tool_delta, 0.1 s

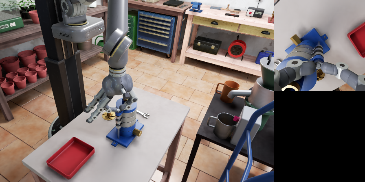R -52 531 609, 0 100 0, -94 0 -34, 9, tips 0 -19 158, 30 118 163, 0 14 160, -30 118 163. Camera 713, 3 58 82, 100 -5 0

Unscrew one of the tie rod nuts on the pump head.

R499500501500500484498i500501500r500501500
